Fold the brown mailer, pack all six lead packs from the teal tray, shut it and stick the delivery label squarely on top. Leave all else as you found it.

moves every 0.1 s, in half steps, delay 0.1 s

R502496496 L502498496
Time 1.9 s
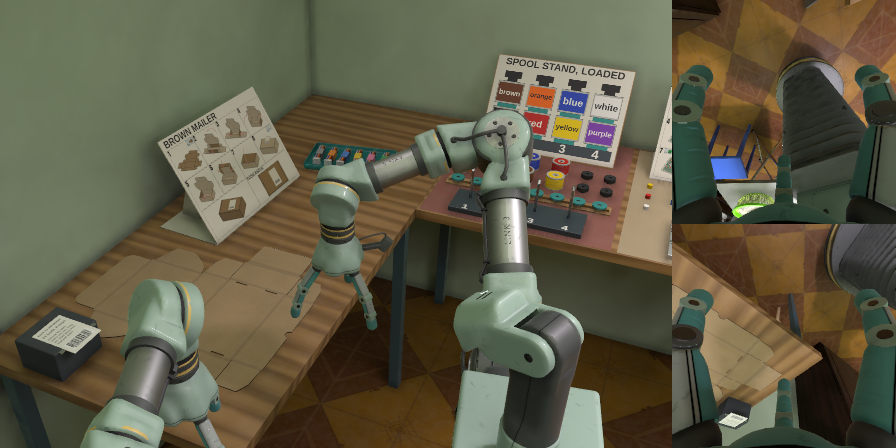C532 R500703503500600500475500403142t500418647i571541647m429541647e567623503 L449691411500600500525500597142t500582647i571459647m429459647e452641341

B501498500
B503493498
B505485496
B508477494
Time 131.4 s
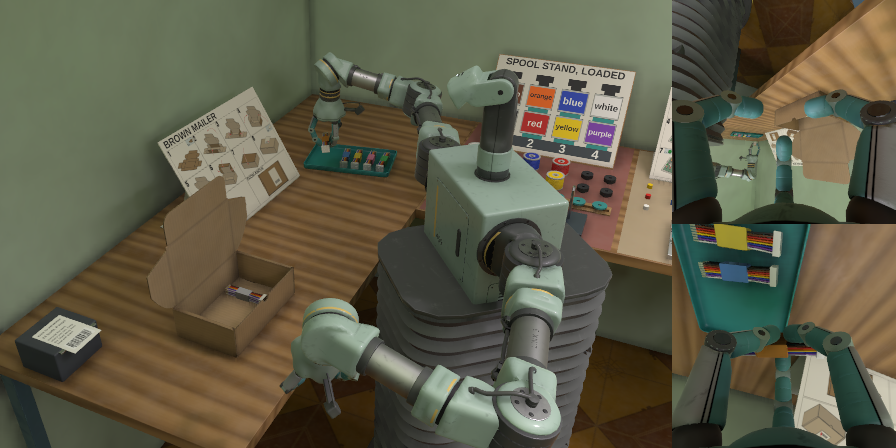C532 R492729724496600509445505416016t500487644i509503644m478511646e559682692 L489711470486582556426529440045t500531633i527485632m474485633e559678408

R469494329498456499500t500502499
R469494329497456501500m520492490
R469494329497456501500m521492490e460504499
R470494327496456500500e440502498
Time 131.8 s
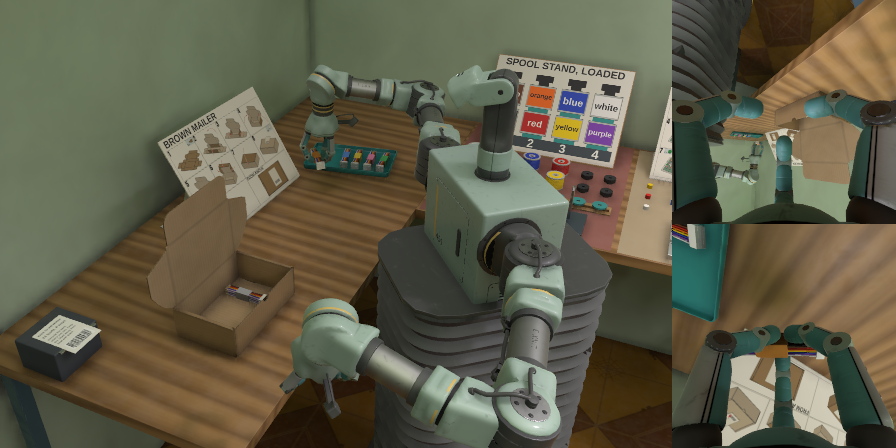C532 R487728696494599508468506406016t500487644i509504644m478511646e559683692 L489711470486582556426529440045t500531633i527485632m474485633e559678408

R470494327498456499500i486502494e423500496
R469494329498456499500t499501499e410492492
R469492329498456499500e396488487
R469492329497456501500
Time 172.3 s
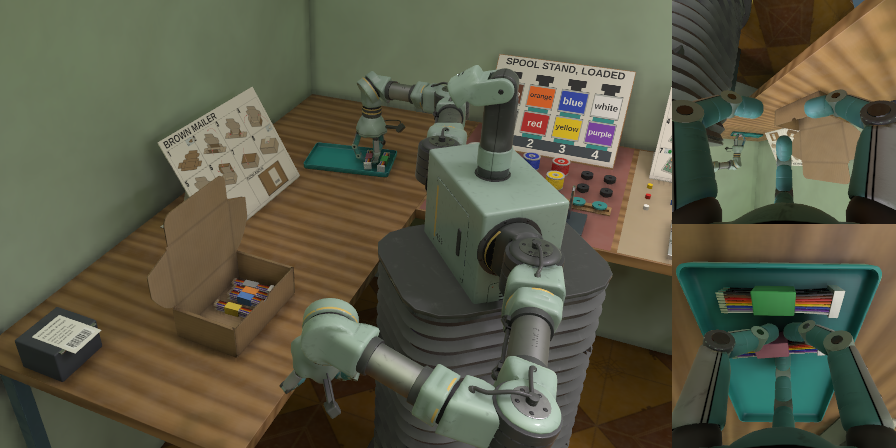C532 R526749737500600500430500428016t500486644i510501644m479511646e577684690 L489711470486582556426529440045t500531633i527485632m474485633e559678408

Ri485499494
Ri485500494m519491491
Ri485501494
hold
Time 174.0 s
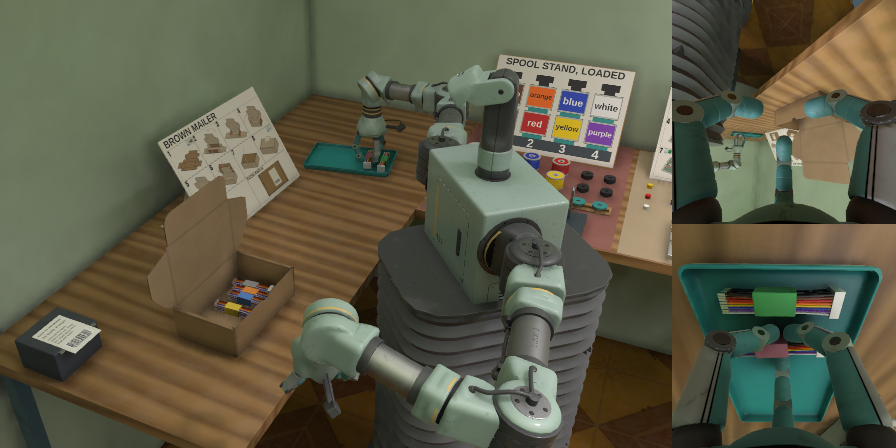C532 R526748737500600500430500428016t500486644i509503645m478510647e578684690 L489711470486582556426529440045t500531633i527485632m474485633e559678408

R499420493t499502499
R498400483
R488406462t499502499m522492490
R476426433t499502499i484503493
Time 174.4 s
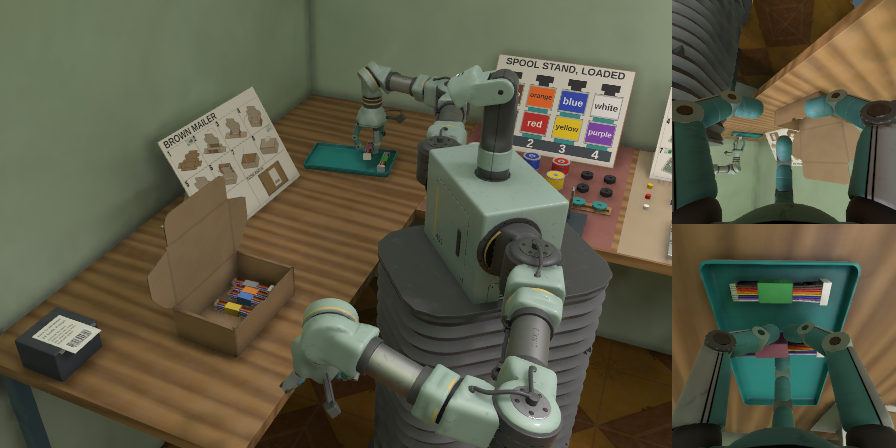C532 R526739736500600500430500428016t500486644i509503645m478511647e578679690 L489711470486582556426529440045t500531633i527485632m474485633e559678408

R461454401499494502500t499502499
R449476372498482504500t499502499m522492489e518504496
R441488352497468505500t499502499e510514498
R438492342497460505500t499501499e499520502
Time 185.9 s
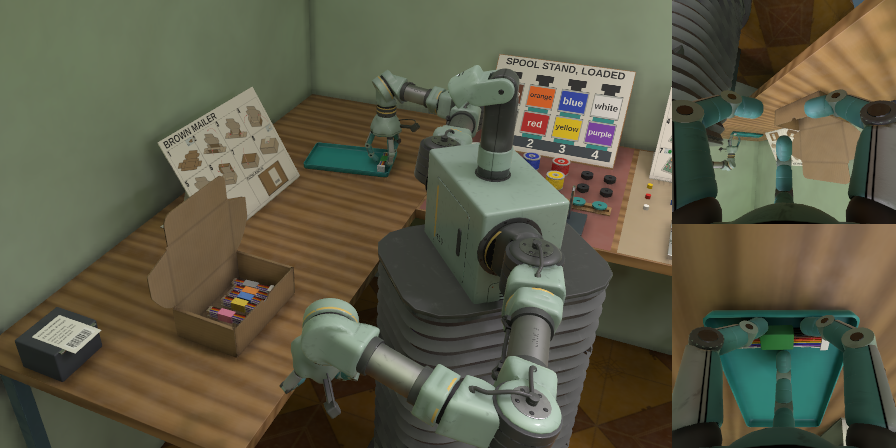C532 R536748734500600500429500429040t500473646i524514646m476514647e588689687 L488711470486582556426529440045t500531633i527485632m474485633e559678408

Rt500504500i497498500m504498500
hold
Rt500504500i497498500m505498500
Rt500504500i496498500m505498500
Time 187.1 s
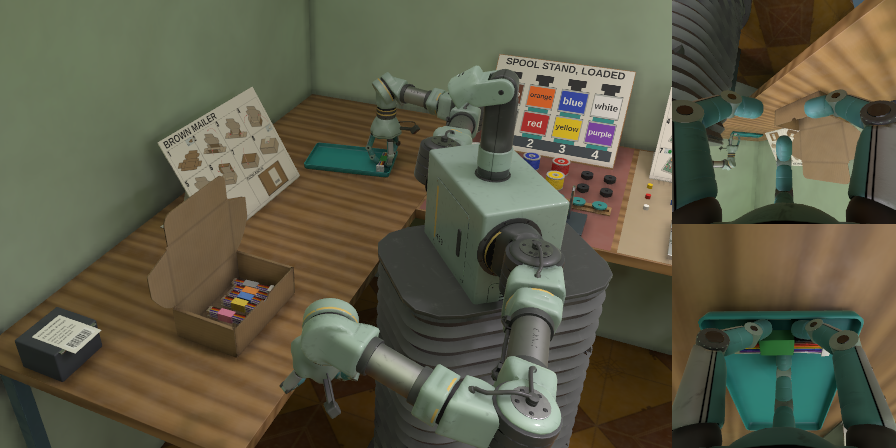C532 R536749735500600500429500429027t500477647i516508647m479512647e588689687 L489711470486582556426529440045t500531633i527485632m474485633e559678408

Ri493497499
Rt500504499i494498497m506497498
Rt500509497i489495494m512494495
Rt500512494i484492489m518491491
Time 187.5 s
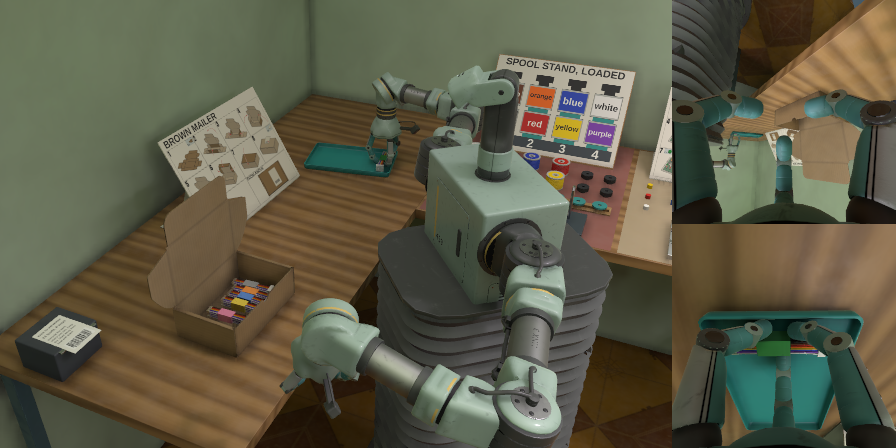C532 R536749734500600500429500429024t500478646i512506647m478512647e588689687 L489711470486582556426529440045t500531633i527485632m474485633e559678408

Rt500510495i484493490m519491491
Rt500506497i484496491m519491491
Rt500504499i485500493m519491490
Ri485501494m519491491
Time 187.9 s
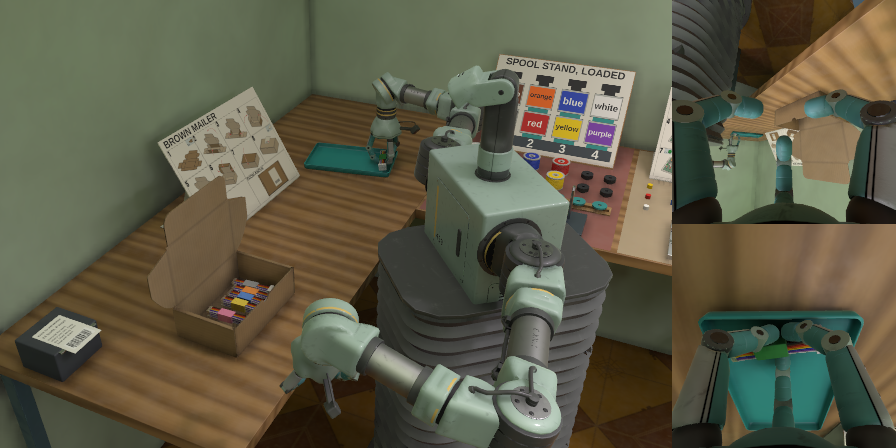C532 R536749735500600500429500429016t500486643i510500644m479510646e588689687 L489711470486582556426529440045t500531633i527485632m474485633e559678408

hold
Ri485502493m518492491
Ri484502493
hold
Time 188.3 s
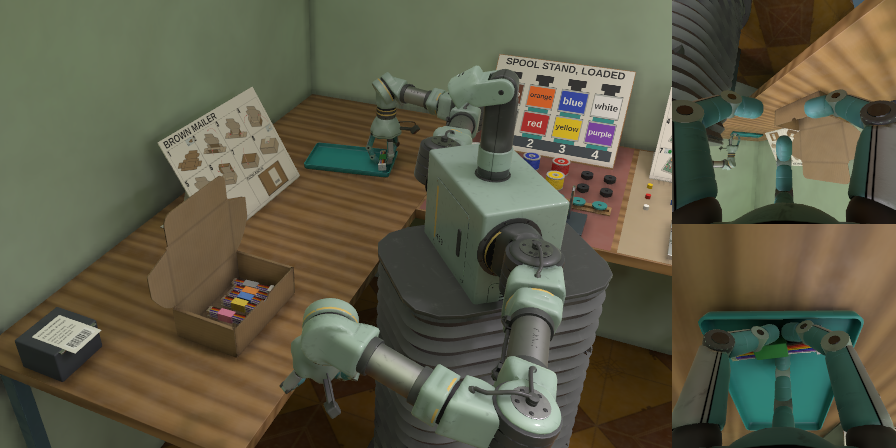C532 R536749735500600500429500429016t500486644i510501644m479510646e588689687 L489711470486582556426529440045t500531633i527485632m474485633e559678408

Ri484502493
R503478499t500503499i484503493m519491491
R503448499
R499416493
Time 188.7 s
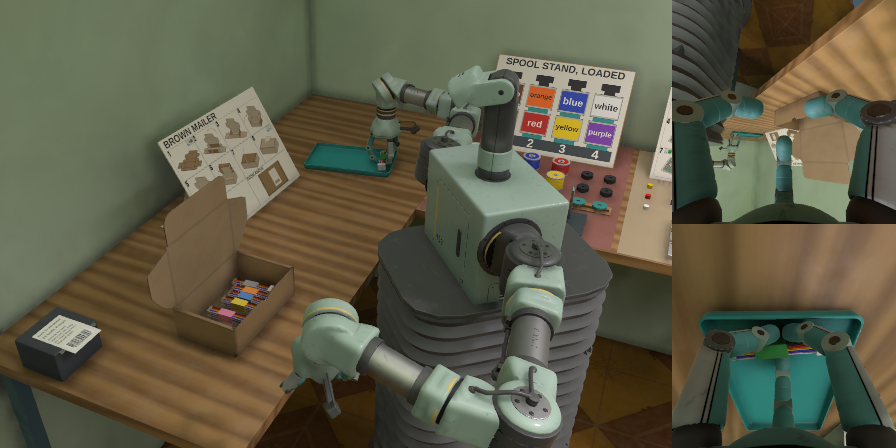C532 R536748735500600500429500429016t500486644i509502644m478511647e588689687 L489711470486582556426529440045t500531633i527485632m474485633e559678408

R495398484i484503493e503444504
R483406459t500502499
R468430432m520492490
R451458398499494502500i484503493
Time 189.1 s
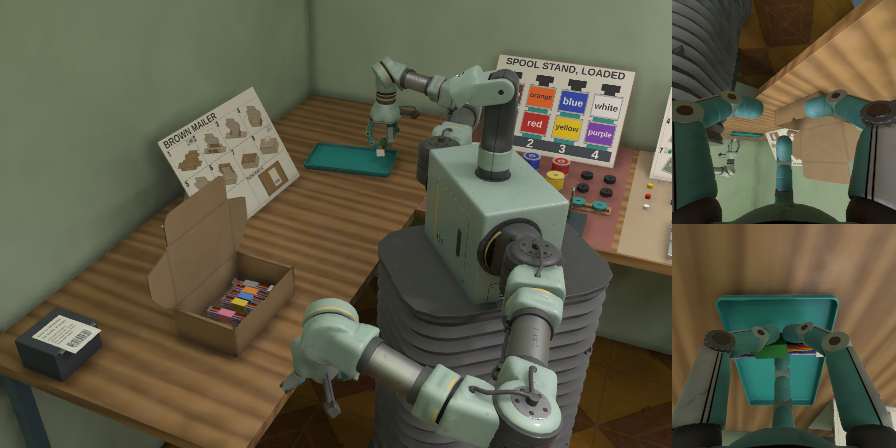C532 R535734732500600500429500429016t500486644i509502644m478510647e588681687 L489711470486582556426529440045t500531633i527485632m474485633e559678408

R439478369496482507500
R431488351494468511500m521492490e505528498 Le500498500
R426492342493460514500t500501499i484503493e497538501
R425494341493458514500e478540507
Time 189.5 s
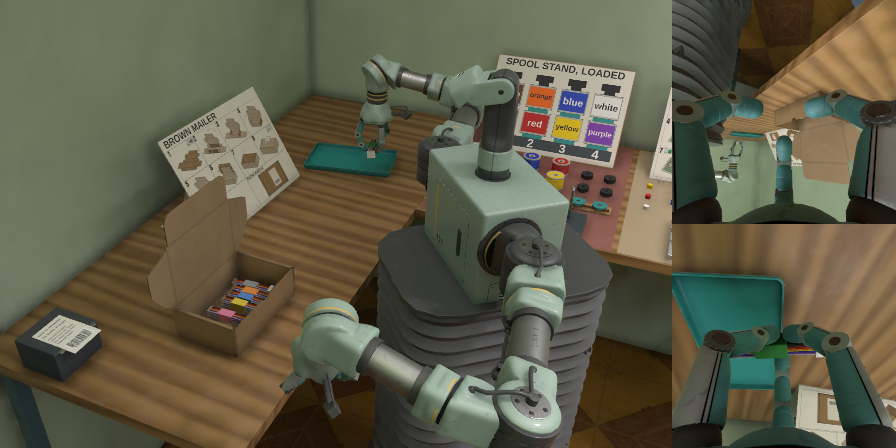C532 R526729714497600499435498424016t500486644i509502644m478510647e591681686 L489711470486582556426529440045t500531633i527485632m474485633e559678408

R425494341493456514500e465538511
R423494341491456513500e444536516
R423494341493456514500e432536519
R423494341491456513500m522492490e413534520
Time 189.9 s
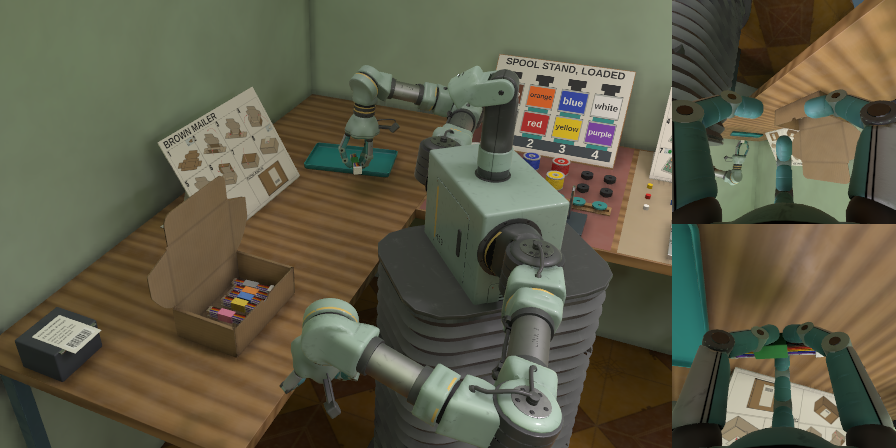C532 R513728687491599495456491411016t500486643i509502644m478510647e586687687 L489711470486582556426529440045t500531633i527485632m474485633e559677408

R422494342492456516500
R422494342492454516500i485503493m522493489
R422494342492454516500t499501500
R423494341493454514500
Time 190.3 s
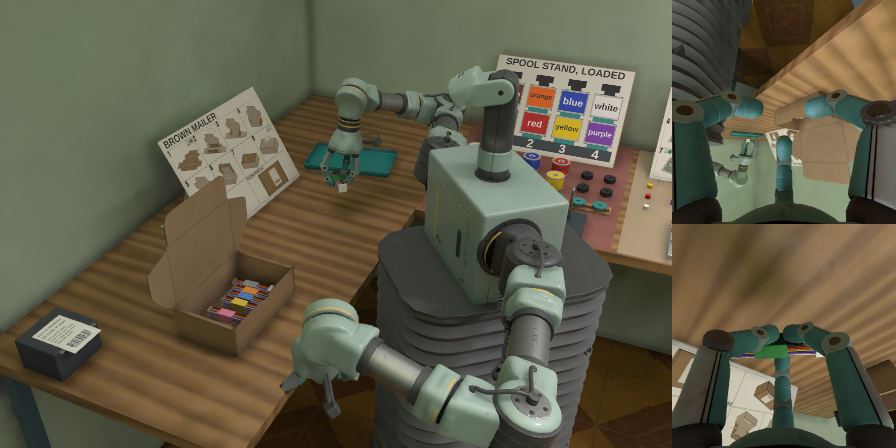C532 R500728661485598488480485403016t500486643i509502645m478510647e572692690 L489711470486582556426529440045t500531633i527485632m474485633e559677408

R421492340493456514500
R420492341493456514500t499500500
R420492341490456515500t499500500
R420494341490456515500t499500500m522492489
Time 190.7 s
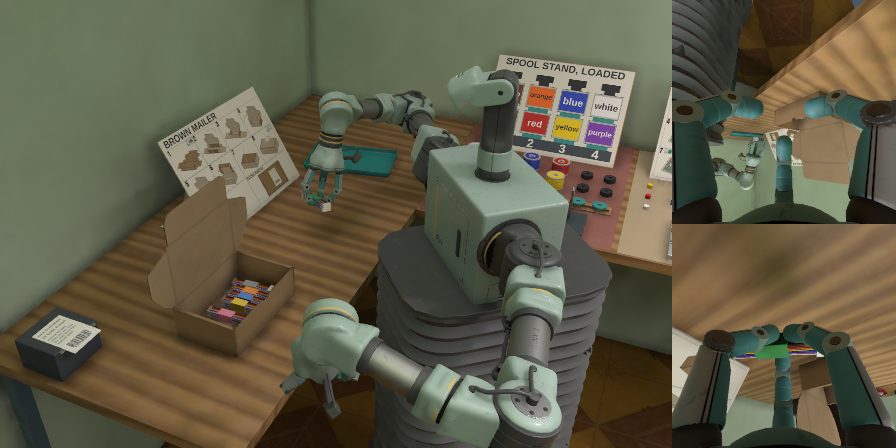C532 R486727635482596481507482402016t500486644i509503645m478511646e548688691 L488711470486582556426529440045t500531633i527485632m474485633e559677408

R419494339490456515500t499500500
R418494340492456516500t499500500e336426433
R416494340492456516500t499500500e342432423
R413494342493458514500t499500500
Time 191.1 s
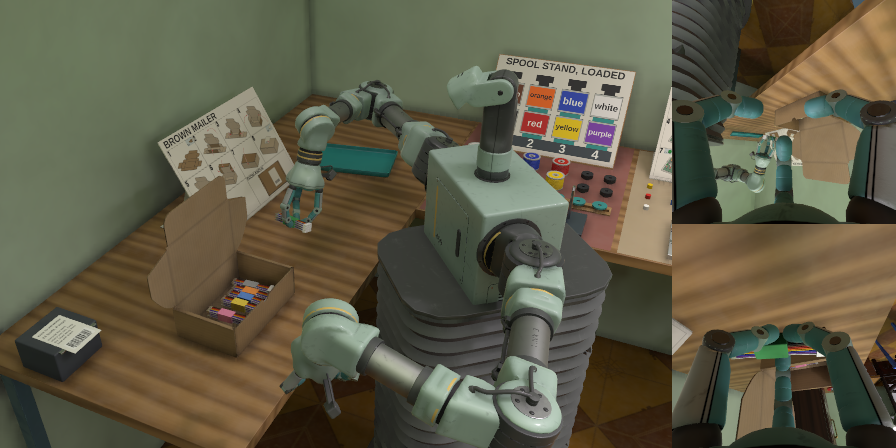C532 R473726609480594472532479408016t500485644i509503645m478511646e522677685 L489711470486582556426529440045t500531633i527485632m474485633e559677408

R412496344494462512500t499500500
R407498344494472511500t499500500
R407498344t499500500
R408498342t499500500
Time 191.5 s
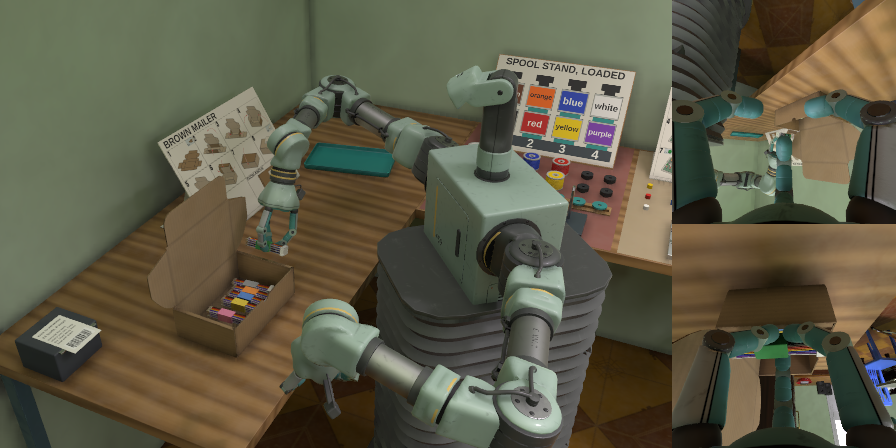C532 R459726583481592465553479418016t500485644i509503645m478511646e497668668 L489711470486582556426529440045t500531633i527485632m474485633e559677408

R408496342498498504500t499500500e390484346
R416504353t499500500e410488352
R427514372t499500500
R444540403t499500500
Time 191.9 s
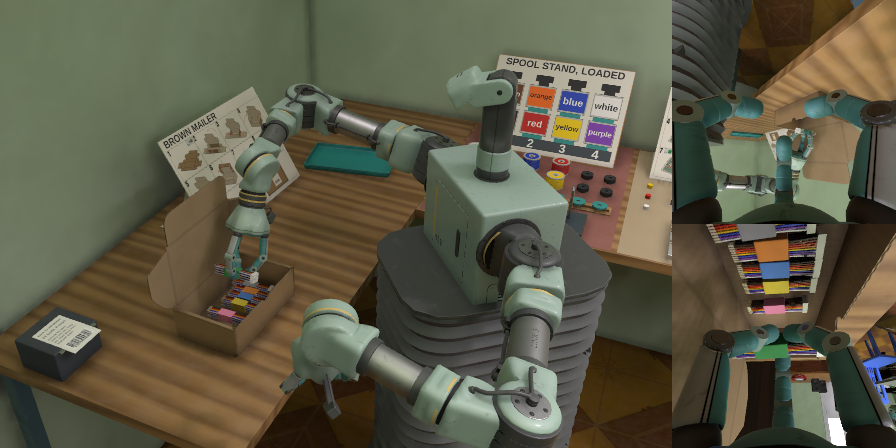C532 R444726557481591464556479420016t500485644i509503645m478511646e479665645 L488711470486582556426529440045t500531633i527485632m474485633e559677408

R462572438t499500500
R478596468t499500500
R490604488t499500500
R497584501506500497500t499500500i485502494
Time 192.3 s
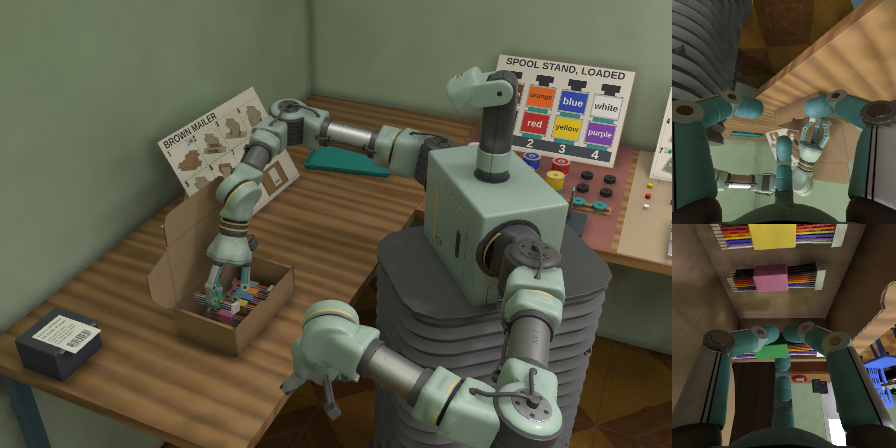C532 R436736544481591463556479420016t500485644i509503645m478511646e472670631 L489711470486582556426529440045t500531633i527485632m474485633e559677408

R502550505519500490500t499500500
R505520507533500483500t499500500
R505504507542500479500t499500500i485502493
R506502510545500478500t499500500
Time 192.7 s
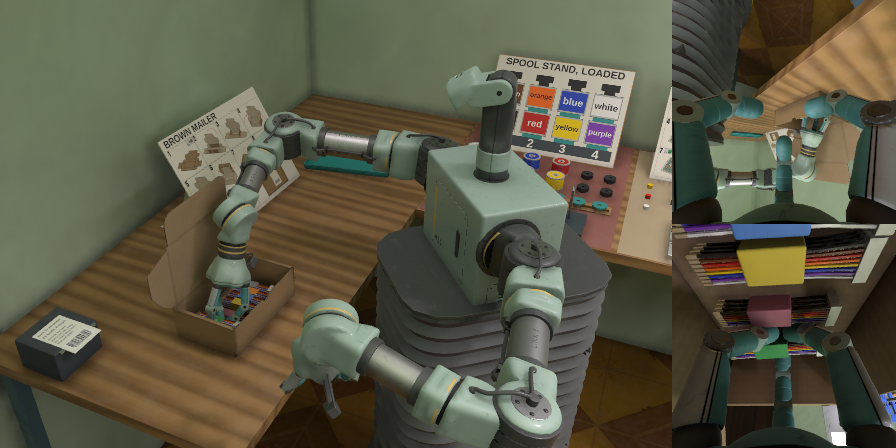C532 R436747544485595471555483418016t500485644i509502645m478511646e469675625 L489711470486582556426529440045t500531633i527485632m474485633e559677408

R504502509546500477500t499500500
R504502509537500481500i493500497m512496495
Ri500500501m501500500
Rt500498500i501501500m499501500
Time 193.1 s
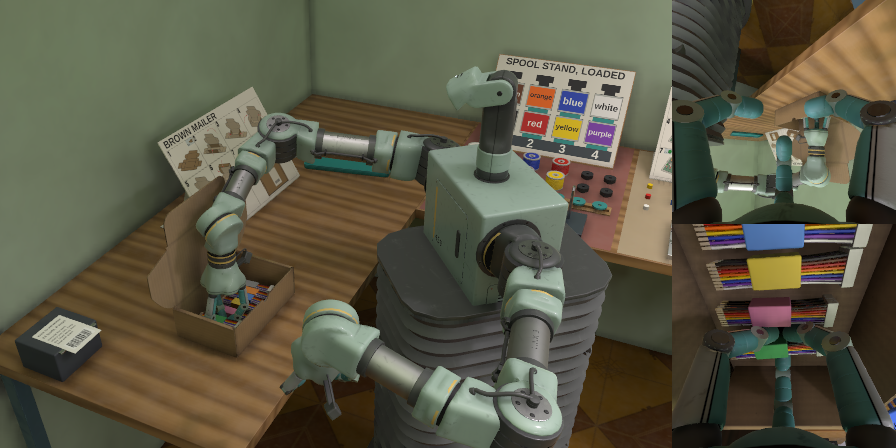C532 R437749546498600496554498416017t500485644i510502645m478511646e467669610 L489711470486582556426529440045t500531633i527485632m474485633e559677408

R503496504503500499500t500497500i502503500m498501500
Rt500496500i503503499m497501499
Rt500492501i510508501m495503500
Rt500492502i512509501m496504500
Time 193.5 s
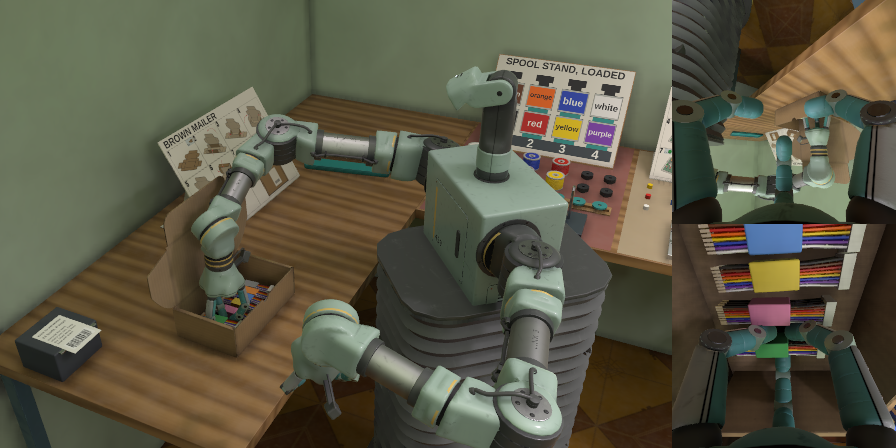C532 R437749547500600500554500416023t500482644i512504645m476512646e467668608 L489711470486582556426529440045t500531633i527485632m474485633e559677408

Rt500493502i510508501m499502500
Ri505505501m503500500
Rt500498501m503499500
hold
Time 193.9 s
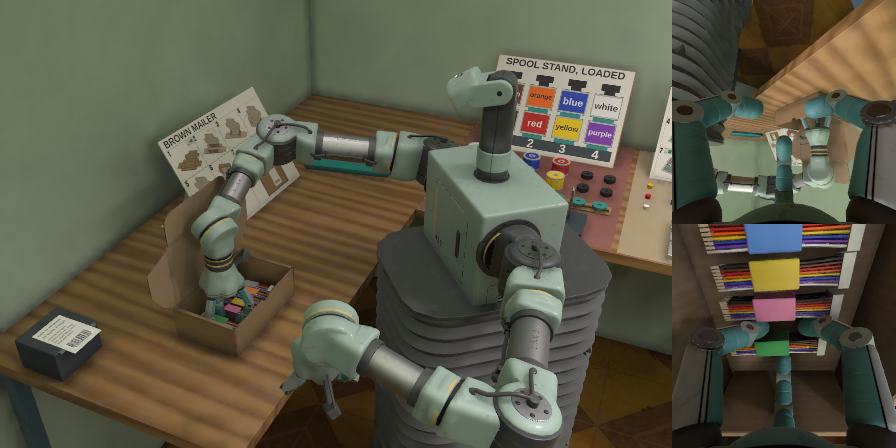C532 R437749546500600500554500416040t500474646i523513646m473515646e467668607 L489711470486582556426529440045t500531633i527485632m474485633e559677408

Rt500499500
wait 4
R502498505
R503498506
hold
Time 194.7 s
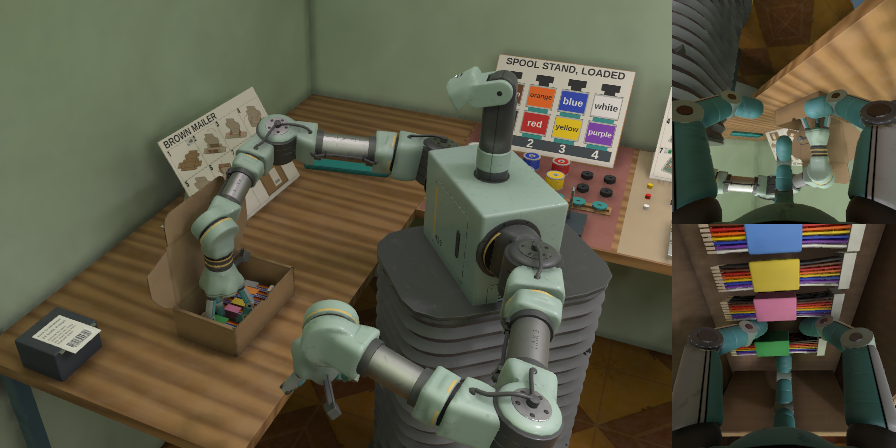C532 R437749547500600500554500416040t500472646i524514646m475514646e467668607 L489711470486582556426529440045t500531633i527485632m474485633e559677408

hold
hold
hold
R504460500
R511420497
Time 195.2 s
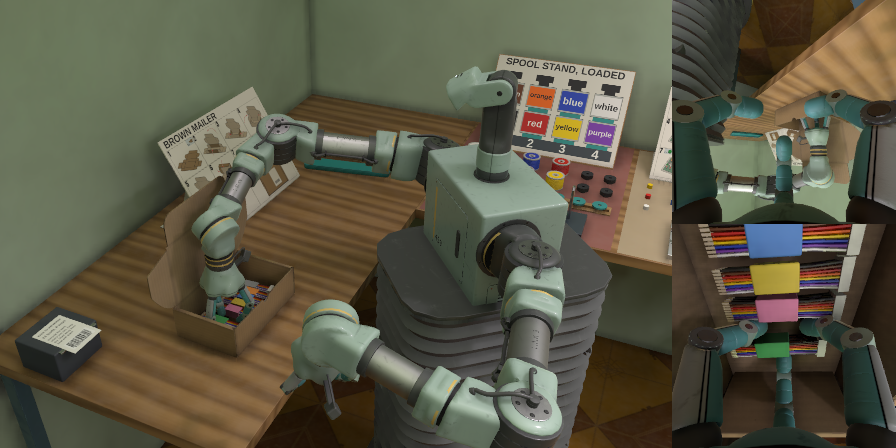C532 R438749547500600500554500416040t500472646i524514646m475514646e467668608 L489711470486582556426529440045t500531633i527485632m474485633e559677408

R518382491
R531372487
R554382474
R580402463t500495500i505503500m497502500
